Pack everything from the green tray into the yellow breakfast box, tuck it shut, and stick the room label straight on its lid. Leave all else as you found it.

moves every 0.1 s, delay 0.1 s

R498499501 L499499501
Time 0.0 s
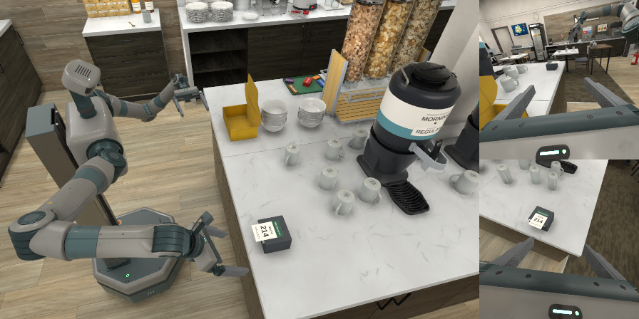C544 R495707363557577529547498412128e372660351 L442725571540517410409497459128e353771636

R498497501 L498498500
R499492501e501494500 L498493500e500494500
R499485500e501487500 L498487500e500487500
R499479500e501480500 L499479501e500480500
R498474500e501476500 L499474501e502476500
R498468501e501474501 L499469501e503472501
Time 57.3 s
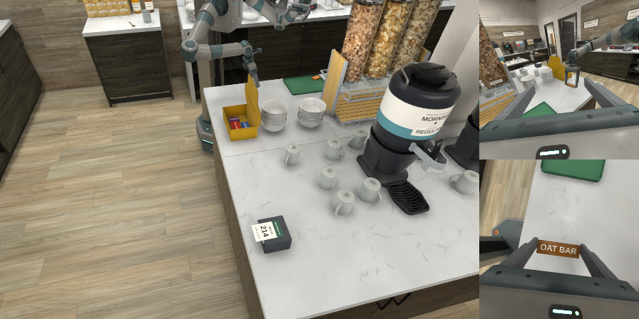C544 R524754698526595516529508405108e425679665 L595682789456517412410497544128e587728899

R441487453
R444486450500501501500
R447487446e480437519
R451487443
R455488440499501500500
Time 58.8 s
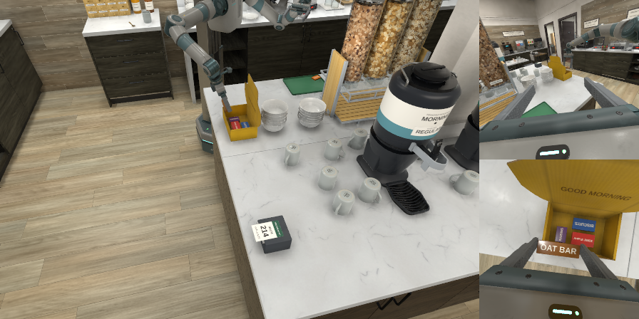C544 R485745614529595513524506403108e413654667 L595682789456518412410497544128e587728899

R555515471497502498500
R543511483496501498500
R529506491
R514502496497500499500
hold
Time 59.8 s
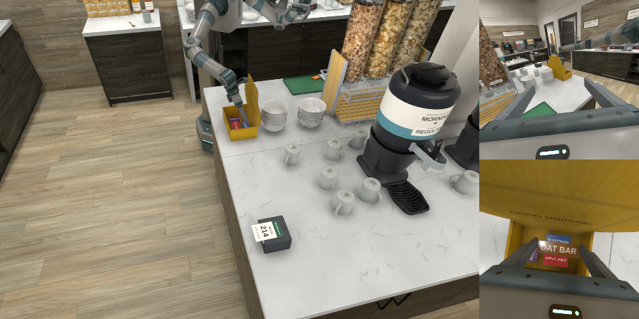C544 R507751600533594508522500402108e433678663 L595682789456517412410497544128e587728899

hold
hold
R500498502
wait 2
R503509503
R506520503
R508531504
R508533503
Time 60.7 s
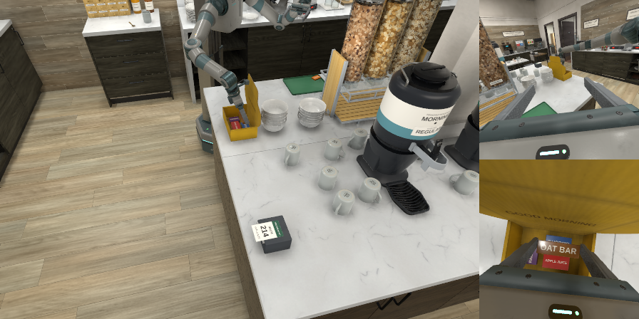C544 R509757600533594508522500402108e435682663 L595682789456517412410497544128e587728899

R506529503
R503523502
R501515502
R500511502
hold
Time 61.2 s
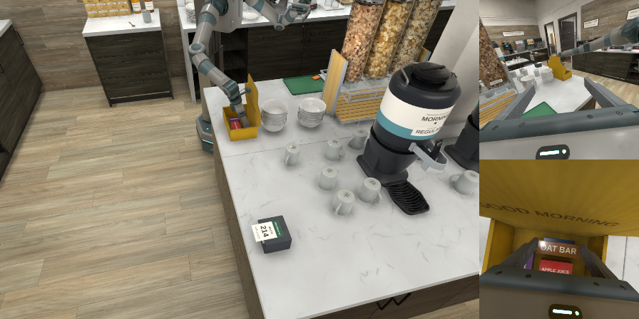C544 R511768601533594508522500402108e439687663 L595682789456517412410497544128e587728899

R500502502500500500510
R499499501
hold
hold
hold
R497484501
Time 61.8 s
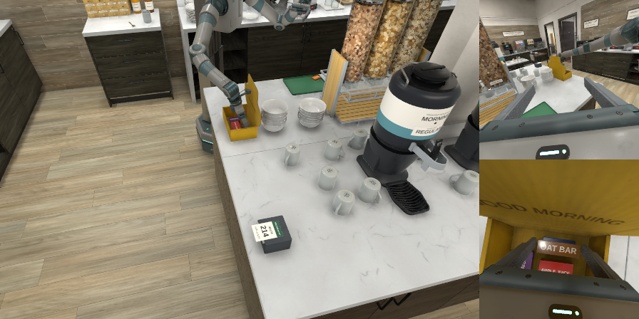C544 R511769601533594508522500402118e440688664 L595682789456517412410497544128e587728899

R493468501
R489453504
R485449511500499499496
R480452528500498499500
R477459545501496499495
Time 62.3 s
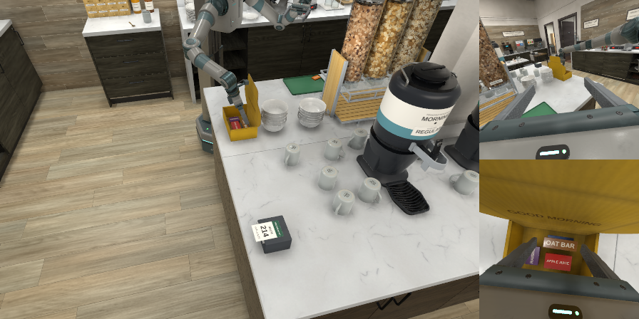C544 R506752604533594507523500403114e428675663 L595682789456517412410497544128e587728899

R474467559502495500500
R473474566503495500495e457430515
R473480570503495499500e464433518
R474485571503495499494e471439520
R476490572503494499500e475449521
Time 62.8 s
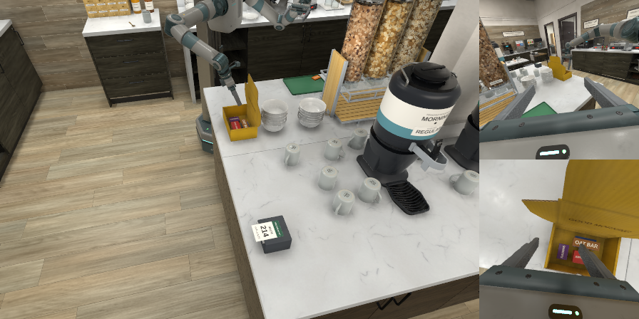C544 R494740632533594512530501405098e408644671 L595682789456517412410497544128e587728899

R479496573503494499493e482458519
R486503574503494499500
R493508574503494499494
R505514573503493499500
R516517570503493499494
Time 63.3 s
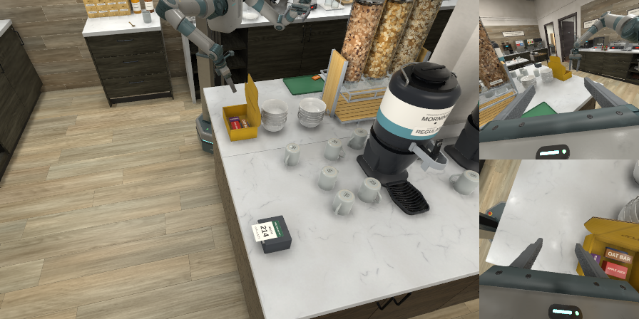C544 R489742665533593517539504408085e403629677 L594682789456517412410497544128e587728899

R528520566503494499500
R538520560502494498495
R546519554502495498500
R552517549501495499497
R556515545501496499500
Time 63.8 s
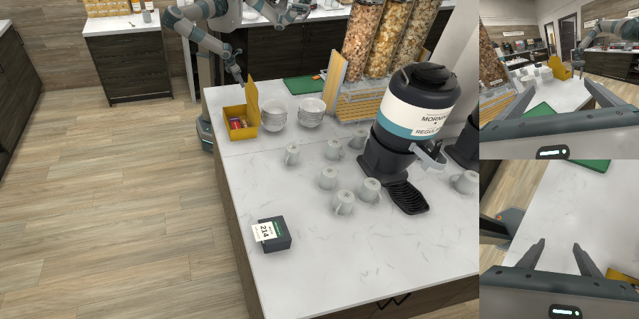C544 R507751692532592523547506412071e411648669 L595682789456517412410497544128e587728899

R560513541501497499496
R562511537501498499500e546598493
R564510535500498499500e557590498
R565509533499497499500
R566508532499497499495
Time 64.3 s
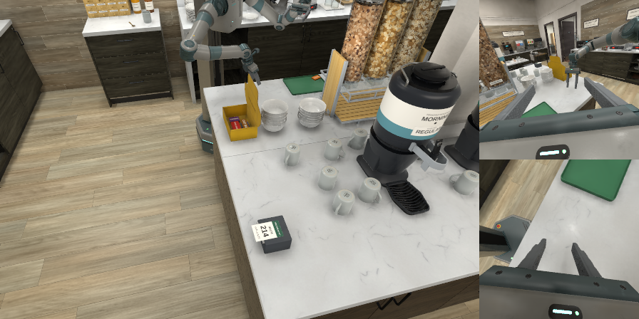C544 R535757708532591526551506414067e433690665 L595682789456518412410497544128e587728899

R566506531500498499500
R567505530500498499500
R567504528
R568503527499499499495
R568502526499499498500
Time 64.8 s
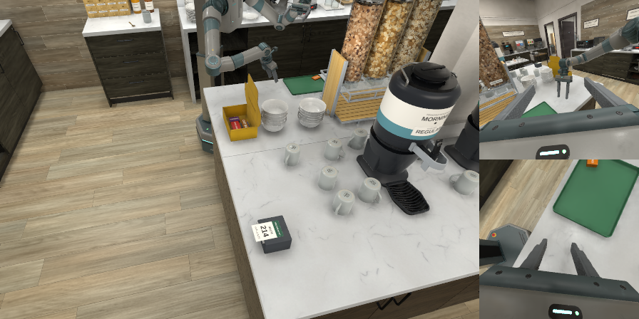C544 R567760721532591527554506416057e467711673 L595682789456517412410497544128e587728899

R568502525499499498500
R568501524498499499500
R568500523498499499497
R568499523
R568499522499499498500
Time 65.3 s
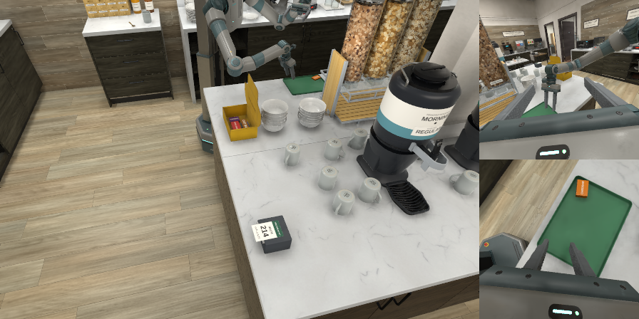C544 R595761731532591526555504417054e493716682 L595682789456517412410497544128e587728899

R569498521
R568497520498500498497
R563497518
R556497516498500498500
R540498511498500498500
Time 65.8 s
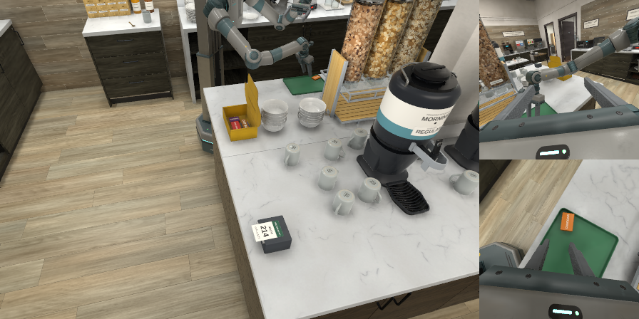C544 R629760741532591525557502418051e525711702 L595682789456517412410497544128e587728899

R524499505
R510499501499501499500
hold
hold
hold
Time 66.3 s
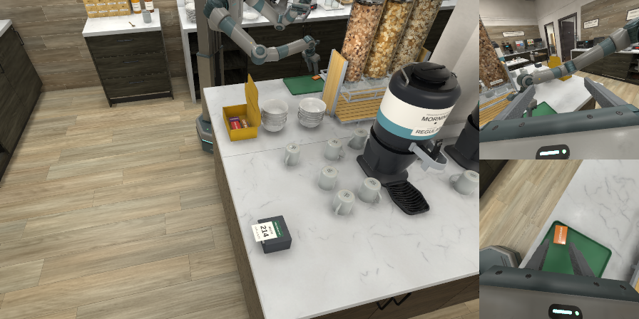C544 R635760743533592523556501417051e531709706 L595682789456517412410497544128e587728899

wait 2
R499499499
R498500498
hold
R498499498
hold
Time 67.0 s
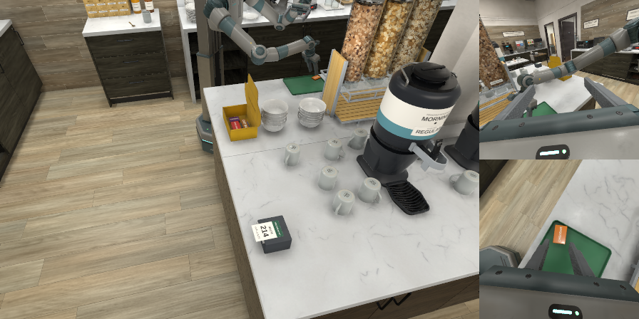C544 R635761742533591523556500417051e530709706 L595682789456517412410497544128e587728899

hold
hold
R503510503
R508520507
R510527509
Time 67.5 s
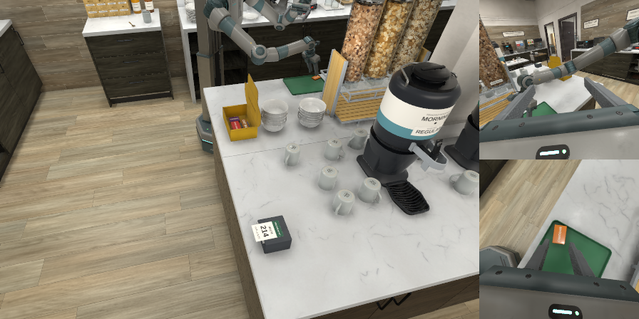C544 R637764743533591523556501417051e531710708 L595682789456517412410497544128e587728899

R510525508
R506521506
R504515504
hold
R500502500500500499486
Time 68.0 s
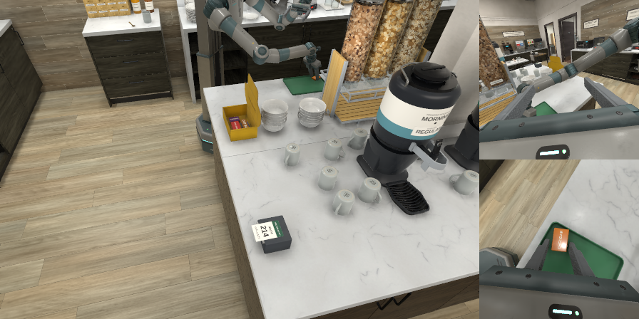C544 R640773746533591523556501417051e534712713 L595682789456517412410497544128e587728899

hold
hold
R498499500
R498497500
R497484499
R493469497
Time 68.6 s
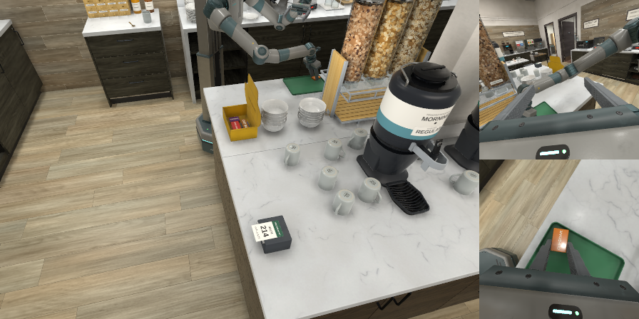C544 R640772746534591523556500417039e533712713 L595682789456517412410497544128e587728899

R478464490500501500500
R459469483500502500500e471503467
R442477475500503500500e456510459
R433483472500504500500
R429487471500504501500
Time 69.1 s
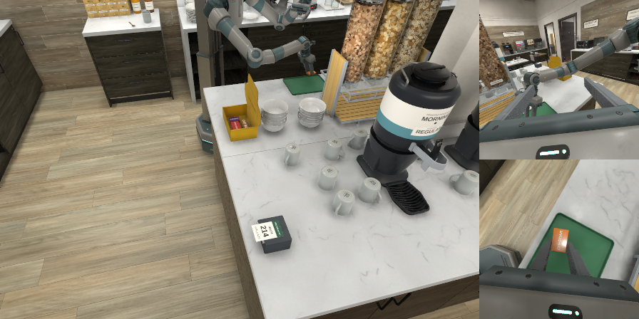C544 R622759738535591521553499415039e519713697 L595682789456517412410497544128e587728899

R427488472501504501500
R427488473501503501500
R427487473501503501500
R428487473500503501500
R428487472500503501500
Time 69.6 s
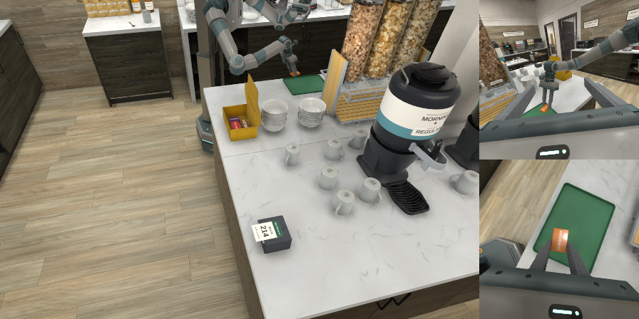C544 R593754727536591519548499412039e496713682 L595682789456517412410497544128e587728899

R428487472500503501500
R428487471501503501500
R428486470501503501500
R429487469501503501500
R430487468500503501500
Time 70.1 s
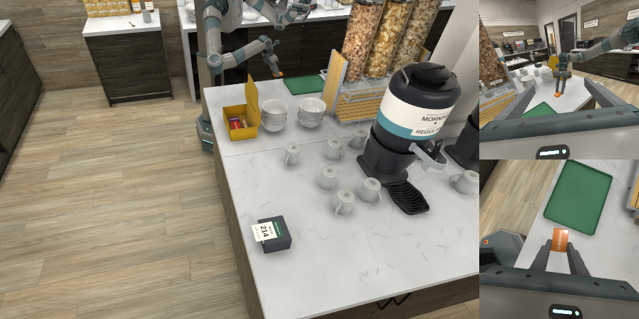C544 R558747712537591518543500410039e456702667 L595682789456517412410497544128e587728899

R431488466500503501500
R433488465500503500500
R435488465500503500500
R437489464500503500500
R438490462500503501500
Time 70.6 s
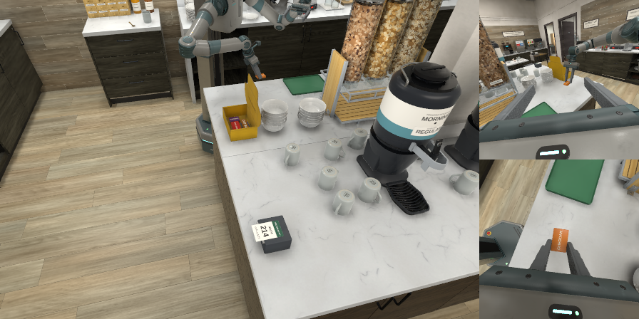C544 R527743696538591516539500408039e420668665 L594682789456517412410497544128e587728899

R440491458500504501500
R441492454500504501500e468413524
R443493450500504500500e474433526
R445495446500504500500
R450498441499504500500
